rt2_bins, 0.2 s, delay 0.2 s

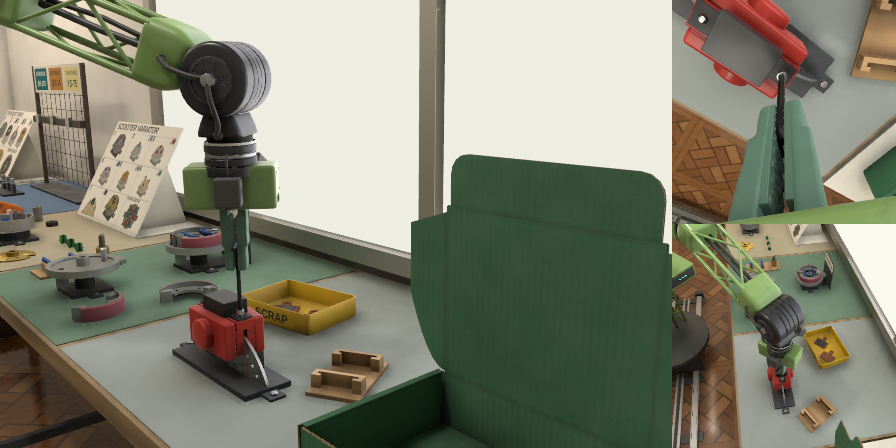R 1032 -100 148, 0 2 -100, 99 14 0, 4. Base. Camera 1286 -922 395, -15 97 -21, 99 15 -2

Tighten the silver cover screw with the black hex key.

0 126 128 128 128 128 65 255 128 128 128
